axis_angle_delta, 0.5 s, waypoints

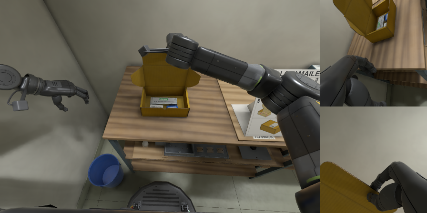R 592 -24 1099, 49 0 -87, 87 1 49, 0, tips 15 39 124, 18 50 125, 8 51 124, -10 41 58, -21 40 53. L 419 368 969, 9 6 -99, -58 82 0, 66, tips 15 -6 124, 24 -87 125, 7 -87 126, -10 -40 66, -22 -39 59. Base. Head 2 50. Camera 79 5 1402, 62 2 -79, 3 -100 0

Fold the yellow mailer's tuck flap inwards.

right position: -2.4 -0.1 -2.8; rotation: -0.01 -1.00 -0.01 21.3; thumb: 0.4 2.6 -1.2; index: 0.1 -1.3 -0.6; middle: -0.3 -1.1 -0.6; ring: 0.0 0.1 -0.2; little: 0.0 0.1 -0.1
left position: -0.2 0.0 0.0; gripper: 6.6; thumb: 0.0 0.0 0.0; index: 0.0 0.0 0.0; middle: 0.0 0.1 0.0; ring: 0.0 -0.1 0.0; little: 0.1 0.0 -0.1
base: 0.0 0.0 0.0
